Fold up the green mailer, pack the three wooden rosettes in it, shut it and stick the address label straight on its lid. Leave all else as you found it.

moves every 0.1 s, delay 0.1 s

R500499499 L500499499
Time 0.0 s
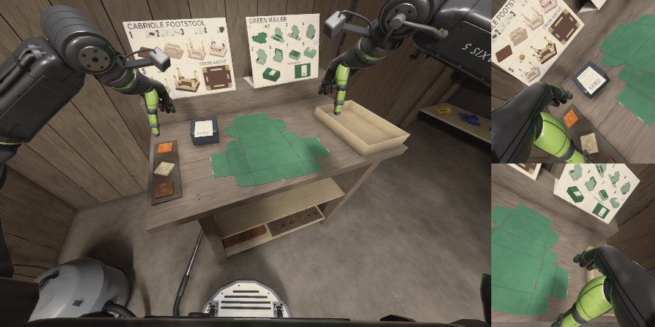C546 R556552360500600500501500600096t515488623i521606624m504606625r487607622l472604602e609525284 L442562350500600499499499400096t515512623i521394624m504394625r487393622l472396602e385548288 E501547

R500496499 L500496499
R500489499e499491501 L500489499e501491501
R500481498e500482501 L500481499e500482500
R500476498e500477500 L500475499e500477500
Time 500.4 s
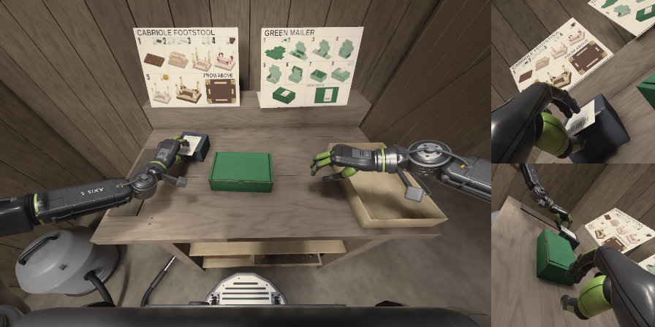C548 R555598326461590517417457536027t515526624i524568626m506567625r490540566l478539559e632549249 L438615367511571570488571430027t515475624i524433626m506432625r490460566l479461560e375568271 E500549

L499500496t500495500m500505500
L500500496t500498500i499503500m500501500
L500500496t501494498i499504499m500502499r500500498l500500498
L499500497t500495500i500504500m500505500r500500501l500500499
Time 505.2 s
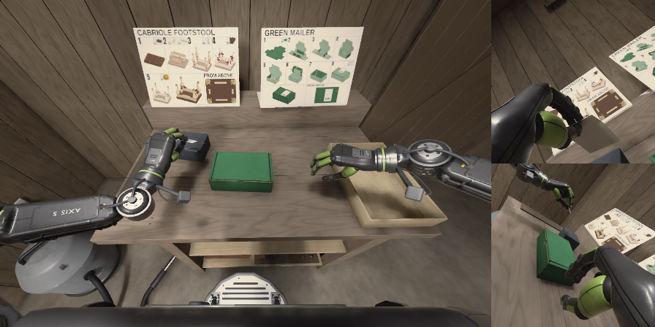C548 R556598326461590517417457536027t515526624i524568626m506567625r490540566l478539559e632549249 L455584347514547587492588453000t515460623i524448624m507447625r490458558l479459552e375567271 E500549

L551499497501498500500e538524548
L550503496502497500500e546527545
R497499501500500499500t500505500i499494500m500496501 L550507495502495499500e553531541
R483501514498498495500 L551508495503494499500e559532535
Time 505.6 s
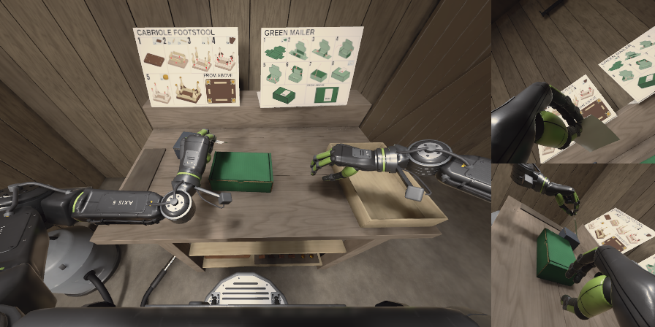C548 R555598327461591517417458536025t515527624i524567626m506567625r490540566l478539559e631549249 L477586346510545589495589455000t515460623i524448624m507447625r490458558l479459552e394579291 E500549

R469503528497496491500t500505500i500493500m500495500 L549508495503495500500e559528527
R461503535496495489500t500505500m500495500 L537514497502496500500m499502499e547522516
R459503535496495488500t501509497i499495498m500495498r500500499 L524519497e532518505
R459502534497495488500t500502500i500499500m500498500r500501500 L511519497501499499500e517513499
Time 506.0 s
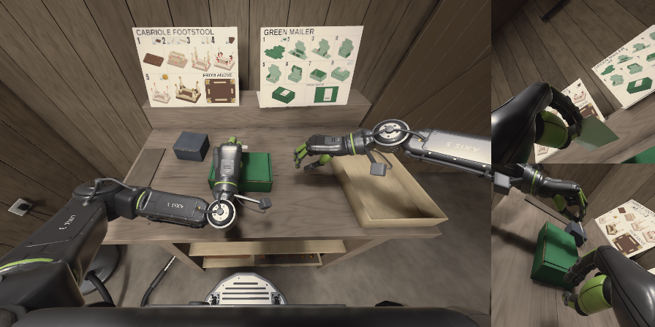C548 R540601340475596509409473532010t515535624i524559625m506560625r490540566l478539559e620538275 L494592345504542590497591458000t515460623i524448624m506447625r490458558l479459552e414589298 E500549

R460503533497495488500r500501500e456485553 L503519497m500501499e506509497
R461504533497495489500r500500501e451491550 L500517497
R464503531497496490500 L500514497
R478501519499498493500 L499513495
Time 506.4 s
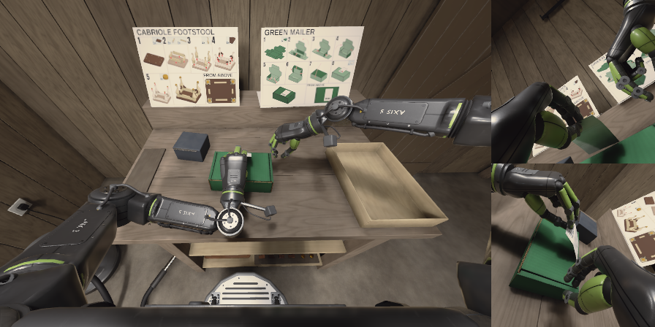C548 R525603355491600502404491526011t515534624i524559626m506560625r490540567l478539559e600533297 L495599344504542591498591458000t515460623i524448624m506447624r490458558l479459552e417593296 E500549

L499512493
R501498498501500500500r500500499 L500511491
R501498498 L501511490
L499512491
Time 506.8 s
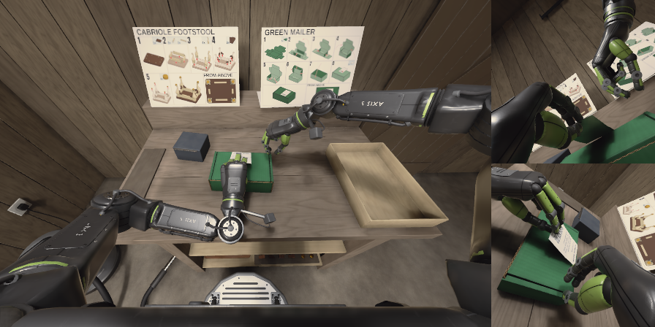C548 R523603356493600502403493525011t515534625i524559626m506560625r490540566l478539559e597532299 L495605341504542591498591458000t515460623i524448624m506447624r490458558l479459552e417596294 E500549

R496500500 L498511493
R482502500 L498507495
R467505501
R459506501
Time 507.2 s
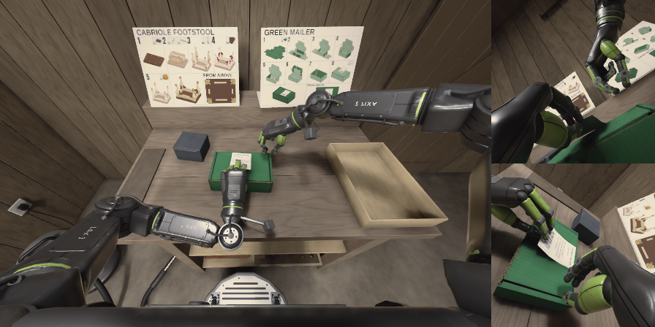C548 R516604357493600502404493525011t515534625i524559626m506560625r490540566l478539559e592532302 L495608339504542591498591458000t515460623i524448624m506447624r490458558l479459552e417598292 E500549

R459506501 Lm500501500
R462506501
R467507500
R479509500
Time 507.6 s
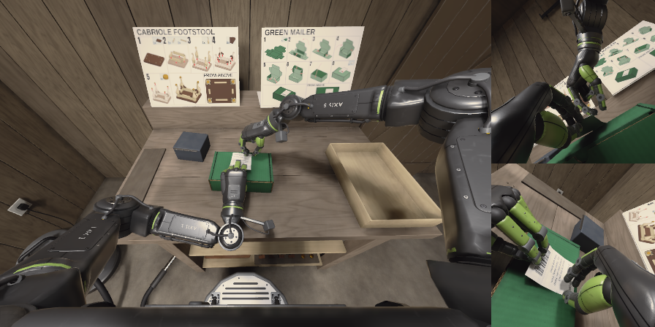C548 R500608358493600502403493525011t515534625i524559626m506560625r490540566l478539559e579532308 L495608339504542591498591458000t515460623i524448624m506446625r490458558l479459552e417598292 E500549

R491512499
R497512499
R498511499
R498507499
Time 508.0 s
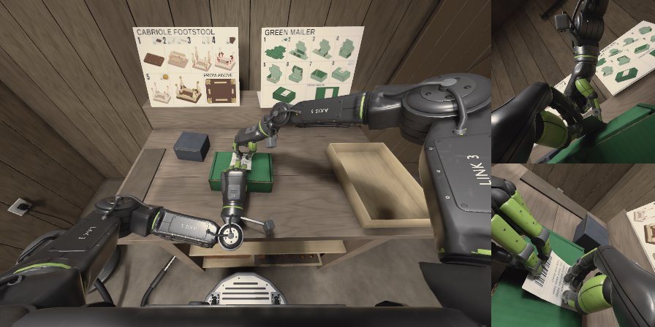C548 R497613358493600502404493525011t515534625i524559626m506560625r490540566l478539559e576535310 L495608339504542591498591458000t515460623i524448624m506447625r490458558l479459552e417598292 E500549

Li499502499
hold
hold
Ri500500499
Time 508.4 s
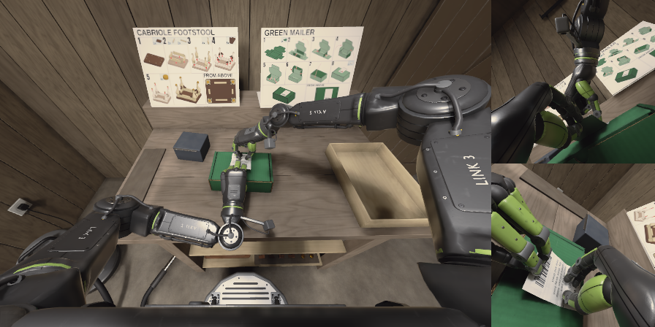C548 R496613358493600502404493526011t515534624i524559626m506560625r490540566l478539559e576535310 L495608339504542591498591458000t515460623i523448624m506447625r490458558l479459552e417598293 E500549

R500504498t500501500 Lt500498500
R500506498 L500498500t500499500i500501500
R500508498 L500497501t500501500i500499500m500499500
R500509498 L500496501t500503500i500497500m500496500e501495504
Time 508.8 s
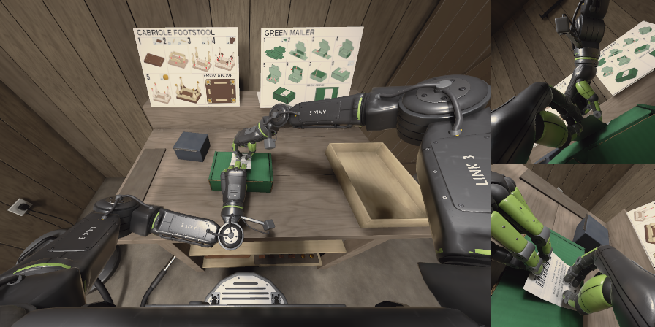C548 R496613359493600502404493526010t515534624i524559625m506560625r490540566l478539559e576535310 L495608340504542591498591458000t515461624i523447625m506447625r490458558l479459552e417598293 E500549

L499496501t500505500i500494500m500494500
L499496502t500509500i500492500m500492500r500500502l500500502
Ri500500501 L499496501t501509501i500493501m500493501l500500503
L500496501t501520500i501485501m500486500r500501506l500501503
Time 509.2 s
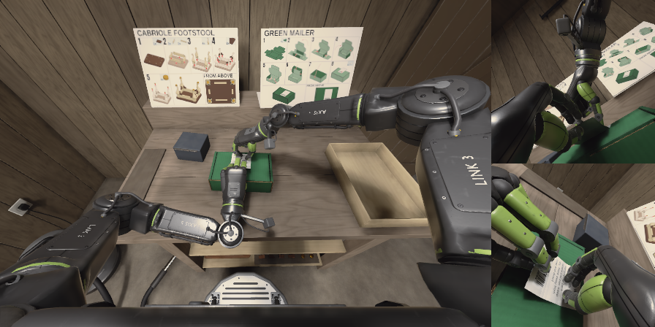C548 R496613359493600502404493526010t515535624i524559625m506560625r490540566l478539559e576536311 L495607340504542591498591458015t515469624i523440625m506438625r490458559l478459554e417597294 E500549

L500497501t501519500
L500497501t501516499m500492500r500501505l501502503
L499497501t501509499i500497500r500500502l501501504
Rt500499500 L499497501t501504499r500500502l501501502
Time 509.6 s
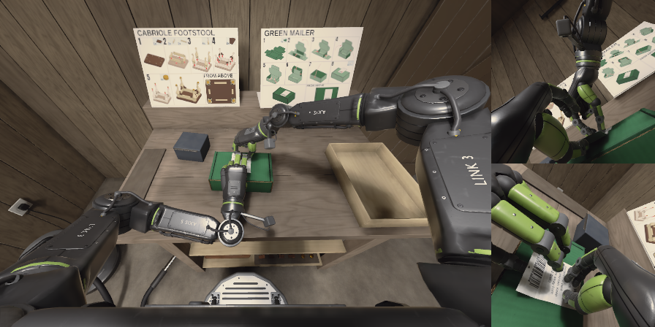C548 R496613359493600502404493526010t515535624i524559626m506560625r490540566l478539559e576536311 L495606341504542591498591458047t515489623i524427625m506427625r490460565l479461558e417596295 E500549

L499496501t501500500l500500501
R499508498 L500496500t500497501l500500501
L500497499t500495501
L499498496t500495501
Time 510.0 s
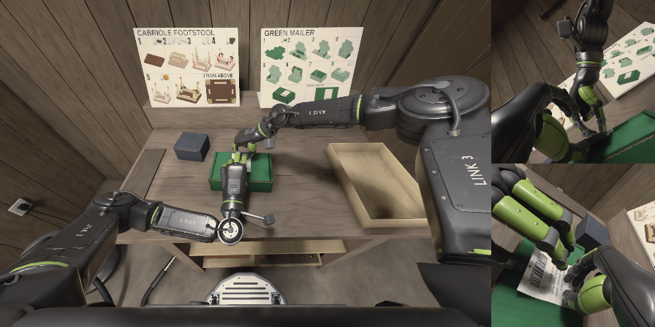C548 R496613359493600502404493526011t515534624i524559626m506560625r490540566l478539559e576536311 L495604341504542591498591458046t515487624i524427625m506427625r490460566l478461559e417596295 E500549

L499500492t501495501
Rt499500501 L499501488t500495500
L499500485t500495500e500509493
L499500485t499496500e499511491
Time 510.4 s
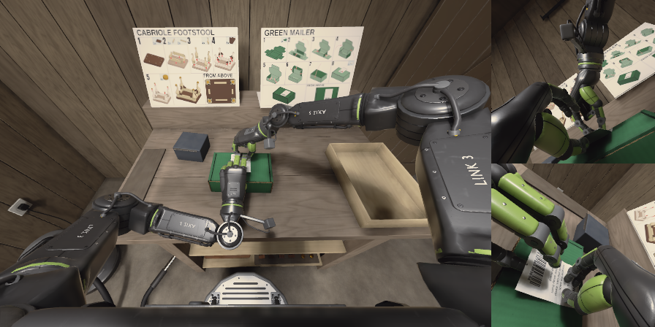C548 R496613358493600502404493526007t519537624i524559626m506560625r490540566l478539559e576535310 L495605337504542591498591458041t516483625i524427625m506427625r490459566l478461560e416598293 E500549

Rt494496502 L499499485t499496499e499510491
Rt494494502 L500499486e499510491
Rt493493502 L500499486t498498499e499510490
Rt491491502 L499499487t499499500e499510490
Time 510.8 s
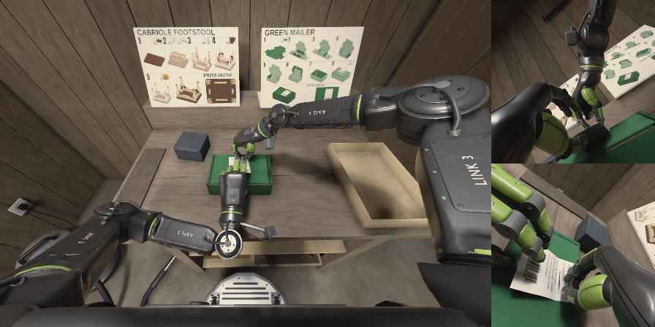C548 R496613358493600502404493526005t519540624i524559626m506560625r490540566l478539559e576536311 L495605332504542591498591458037t515479624i524427625m506427625r490459566l478461560e416602289 E500549

Rt491490502 L499500490t500501500e499508491
Rt491489501 L500500495e500505495
Rt491488501
Rt490488501
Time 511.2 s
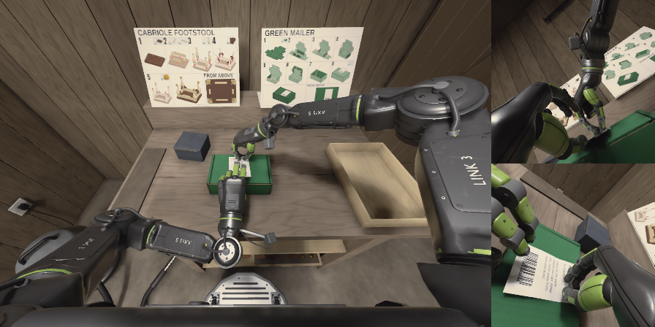C548 R496613358493600501404493526006t517538623i524559626m506560625r490540566l478539559e576536311 L495605330504542591498591458038t515480624i524427625m506427625r490459566l478461560e416605287 E500549

Rt490487502
hold
Rt491487502
Rt491486502 L501500500
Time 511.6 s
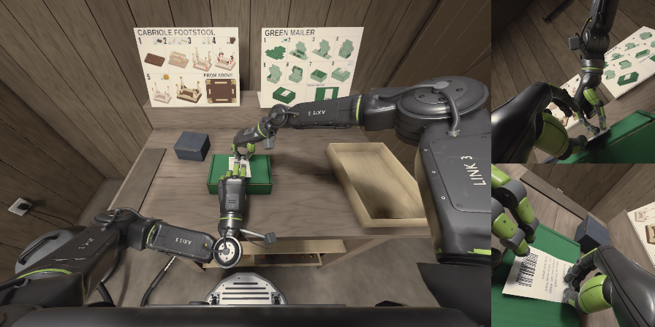C548 R496613358493600502404493526007t515537623i524559626m506560625r490540566l478539559e576536311 L495605330504542591498591458038t515480624i524427625m506427625r490459566l478461560e416604287 E500549

hold
Rt492486503
Rt492485503
Rt493485502
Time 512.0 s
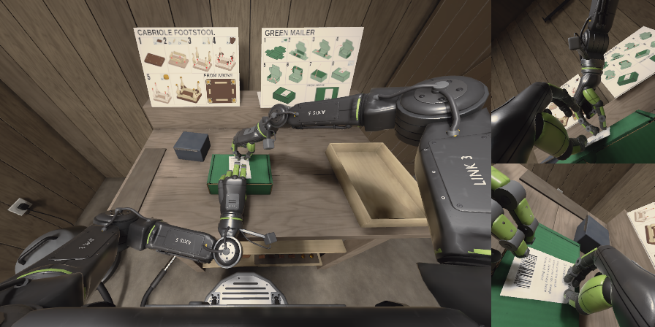C548 R496613359493600502404493526009t514536624i524559626m506560625r490540566l478539559e576536311 L495605330504542591498591458038t515480624i524427625m506427625r490459566l478461560e416605287 E500549

hold
Rt494485502
Rt495486502
hold
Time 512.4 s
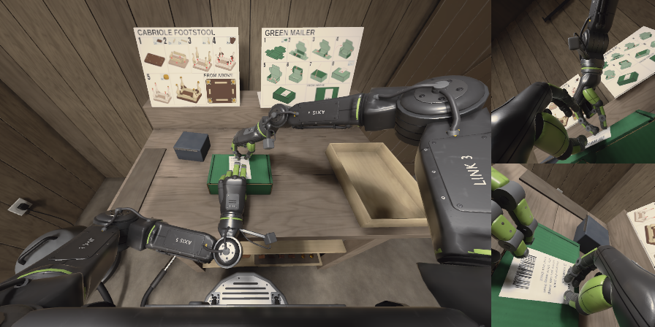C548 R496613359493600502404493526010t513534624i524559626m506560625r490540566l478539559e576536311 L495605330504542591498591458038t515480624i524427625m506427625r490459566l478461560e416605287 E500549

Rt496486502
Rt497487502
hold
Rt498487502
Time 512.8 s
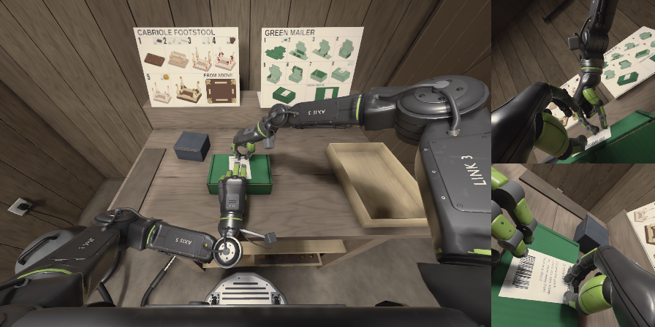C548 R496613359493600502404493526011t513534624i524559626m506560625r490540566l478539559e576536311 L495605330504542591498591458038t515480624i524427625m506427625r490459566l478461560e416605287 E500549

Rt498487502 L495494500
Rt499487502 L481483499
L474479500496499500500t500496500i500505500m500505500
L480488503489498500500
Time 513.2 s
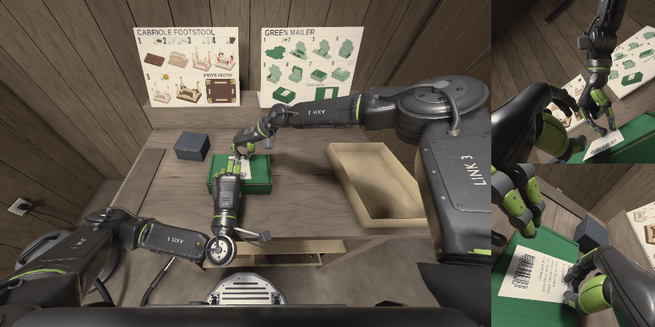C548 R496613359493600502404493526011t514534624i524559626m506560625r490540566l478539559e576536311 L488599330504544590499590456036t515479624i524428625m506428625r490459566l478461560e410601286 E500549

L489497506484497500500t500496500i500505500m500505500e495492504
Rt499488502 L492500507483496499500t500497500i500503500m500503500e500493506
Rt500488502 L492500507482496499500t500497500e500495504
Rt500489502 L491500506482496499500t500494499i499503499m500503499r500500499e500495504
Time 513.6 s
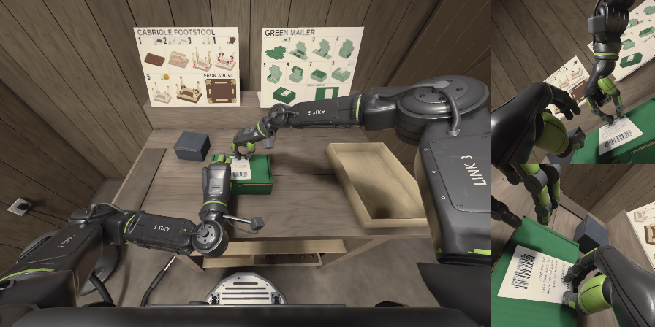C548 R496613359493600502404493526011t514533624i524559626m506560625r490540566l478539559e576536311 L483600332500566575502575434026t515475624i524433625m506433625r490459566l478461560e408598288 E500549

L491500506482496499500t500498500i500501500m500501500r500501500e501494505
Rt500489502 L492501507482496499500t500495499i500503499m500503499r500500499l500499499e502494506
L492501507482496499500t500501501i500499501m500499501r500500501l500499500
L491501507482496499500
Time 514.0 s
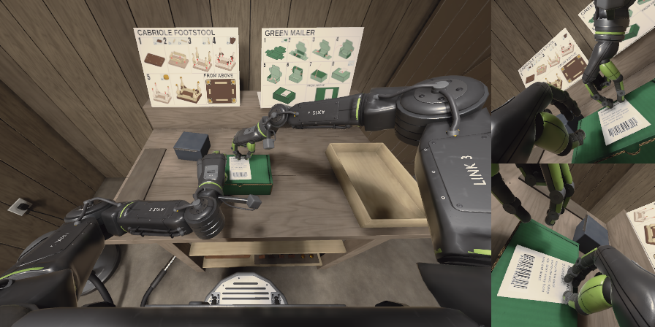C548 R496613359493600502404493526011t514534624i524559626m506560625r490540566l478539559e576536310 L479602335498584555508555417020t515470624i524436625m506435625r490460566l478461559e408596290 E500549

Rt501489502 L491501507482496499500l501500501
L491501507482496499500m500499500
Rt501490502 L493504509484497500500r500500499
L497510513488498500500
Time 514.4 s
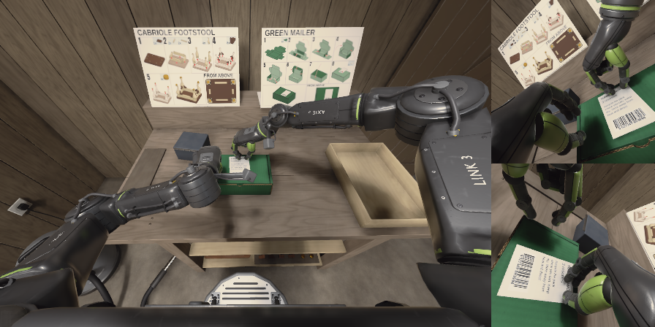C548 R496613359493600502404493526011t514534624i524559626m506560625r490540566l478539559e576536310 L475603337496595531513531406024t515473625i523434626m506434626r490460567l479461560e409594292 E500549

L501515515492499500500e501499502
Rt501490502 L504520514
L504520510
Rt501491502 L502518504
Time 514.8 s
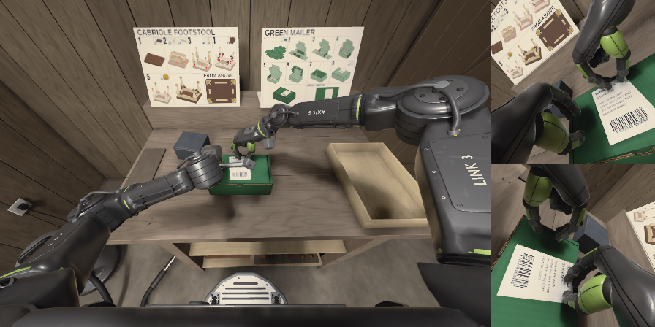C548 R496613359493600502404493526011t515534624i524559626m506560625r490540566l478539559e576536310 L475612343496597523514524404024t515473625i523434626m506433626r490460566l479461560e410595291 E500549

R502507496499498500500 L501512501
R500504495499495500500 L500512500
R498503492499495500500t503491502 Lt501503501
R498503486499497500500
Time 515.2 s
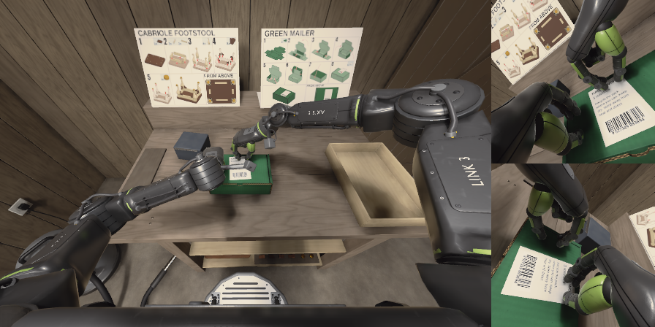C548 R495613358493600502402493521014t513531625i524559626m506560625r490540566l478539559e576537311 L476612344497597524514524404021t513470623i523434626m506433626r490460566l479461560e410596292 E500549

R500504481 Lt502505502
R501504480t505497501 Lt503505502
R500504480t505500501
R500505480t505501501 Lt504506502
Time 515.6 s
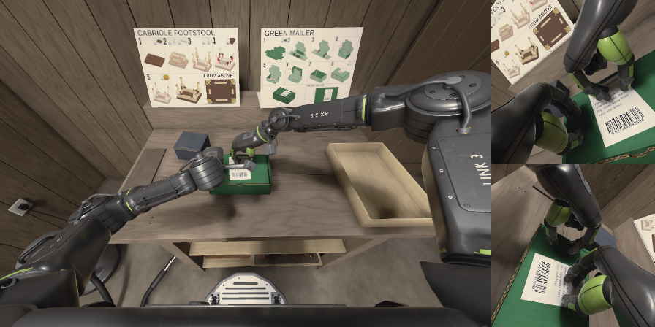C548 R495613350493600502402493520015t513529625i524559626m506560625r490540566l478539559e578533310 L476612344497597524514524404021t513470624i523434626m506433626r490460566l479461560e410596292 E500549

R500505479t505502500
R500505479t506501500 Lt505507502
R500505479t506500500
R500505479t505500500 Lt505508502
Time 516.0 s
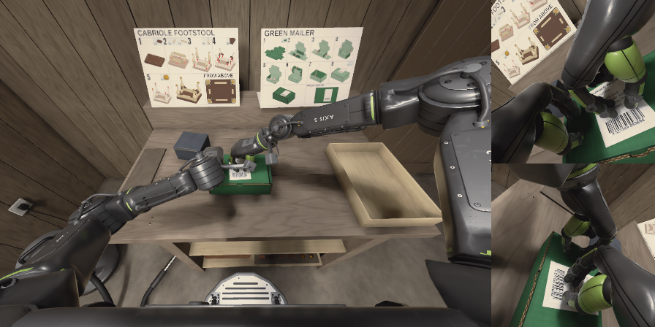C548 R495613342493600502402493520011t514534625i524559626m506560625r490540566l478539559e578527308 L476612344497597524514524404022t514470624i523434626m506433626r490460566l479461560e410596292 E500549

R500504483
R501504490 L499511501t505509502
hold
Rt504497501 Lt505509502
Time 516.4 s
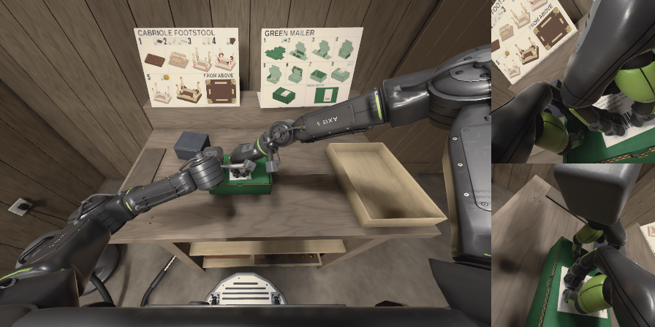C548 R495613338493600502402493520009t515536624i524559626m506560625r490540566l478539559e578525307 L476612344497597524514524404023t514471624i523434626m506433626r490460566l479461560e410596292 E500549

Rt504496501
Lt506509502
Rt504495501
R502498498 Lt506510502
R505486498t503495501
R514476501500500500500t500487501i500510500m500509500 L500506500
R527476502t497492500 L500494500
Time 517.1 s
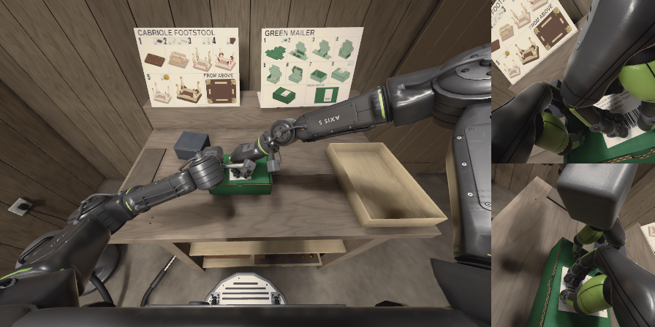C548 R496609337493600501402493520014t519531625i524559626m506560625r490540566l478539559e582522305 L476612344497597524514524404023t515472624i523434626m506433626r490460566l479461560e410596292 E500549

R538481502 L496482499
R545483501t497500499e542506479 L487473498501499500500t501504500e489487503
R548484500 L474471497t496495499e479484498
R548485501 L463474498t495493499e470484490
